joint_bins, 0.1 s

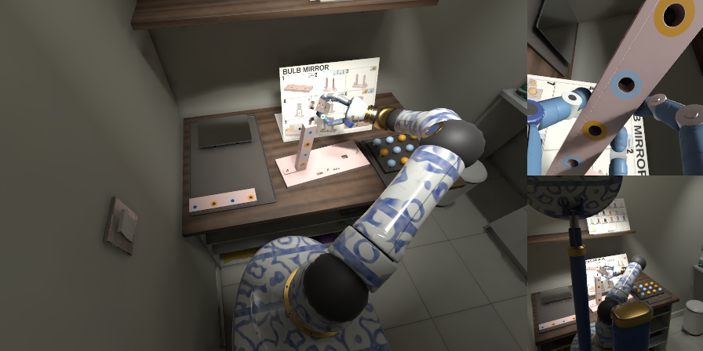R joints 58 62 28 74 63 74 -89, 639 -184 234, 62 78 -10, 54 -33 77, 39, tips 0 -35 147, 18 16 144, -19 16 144. Torso joints 583. Base. Head -10 55. Camera 11 138 756, 56 -10 -82, -17 -99 0

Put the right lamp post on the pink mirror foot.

136 127 128 141 139 121 132 44 128 128 128 128 128 128 128 128 128 128 128 128 128 128 128
